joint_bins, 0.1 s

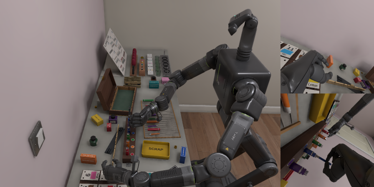R joints 48 17 -74 93 -22 -33 -13, 565 83 125, 99 0 -17, -1 100 -2, 0, tips 18 37 106, 19 53 108, 6 45 63, -10 43 56, -22 42 51. L joints 41 44 -36 52 133 -40 -10, 631 335 93, 26 -90 -34, -96 -27 0, 12, tips 15 -28 125, 15 -66 125, 6 -43 74, -10 -41 66, -21 -39 60. Torso joints 312. Base. Camera 493 1087 980, 0 -83 -56, -100 -2 2

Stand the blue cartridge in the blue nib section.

127 128 128 127 126 129 128 0 128 128 128 128 128 128 128 128 128 128 128 128 128 128 128 128 128 128 128 128 128 128 30 128 128 128 128 128 128 128 128 128 128 128 128 128 128 128 128 128 128 128
